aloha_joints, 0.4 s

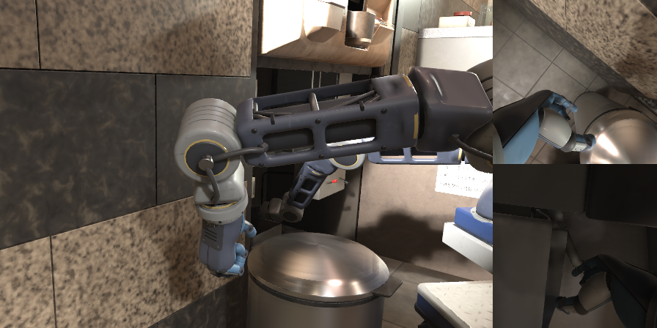R joints 34 90 -30 62 -10 -40 -13, 701 -700 195, 16 -74 -65, 97 -1 25, 28, tips 13 11 104, 13 68 105, 5 36 62, -9 34 55. L joints 18 72 48 42 -21 86 52, 807 61 431, -57 -67 -48, -44 -24 87, 31, tips 12 -9 104, 12 -70 105, 5 -37 62, -9 -34 55. Torso joints 19. Camera 885 635 680, -14 -97 -20, -99 14 3
[0.307, 1.250, 0.833, 0.733, -0.363, 1.497, 0.903, 0.39, 0.012, -0.009, 0.104, 0.012, -0.070, 0.105, 0.005, -0.037, 0.062, -0.009, -0.034, 0.055, 0.600, 1.568, -0.527, 1.074, -0.167, -0.703, -0.232, 0.35, 0.013, 0.011, 0.104, 0.013, 0.068, 0.105, 0.005, 0.036, 0.062, -0.009, 0.034, 0.055, 0.019]

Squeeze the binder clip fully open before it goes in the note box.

[0.306, 1.250, 0.833, 0.733, -0.362, 1.497, 0.903, 0.39, 0.012, -0.009, 0.104, 0.012, -0.070, 0.105, 0.005, -0.037, 0.062, -0.009, -0.034, 0.054, 0.479, 1.421, -0.511, 1.568, 0.154, -1.066, -0.339, 0.35, 0.013, 0.011, 0.104, 0.013, 0.068, 0.105, 0.005, 0.036, 0.063, -0.009, 0.034, 0.055, 0.019]
